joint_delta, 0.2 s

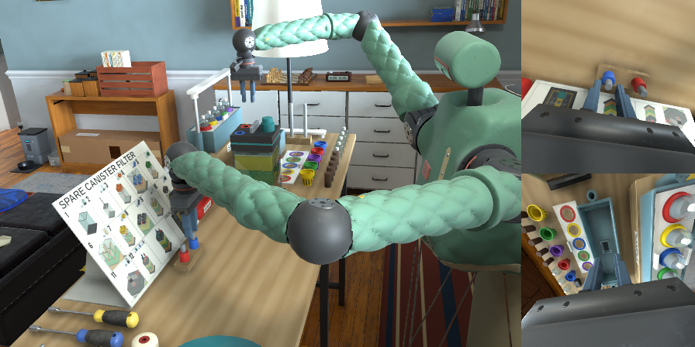R joints -11 121 20 105 -59 87 -49, 647 -536 276, 0 0 -100, 95 -31 0, 22. L joints 99 29 -95 90 -83 89 -139, 842 56 74, 0 0 -100, 33 94 0, 26. Torso joints 594. Base. Camera 699 1215 717, -4 -92 -39, -100 7 -5

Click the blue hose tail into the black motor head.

R501500500500500500500500 L494501498503494494502500 B500500500
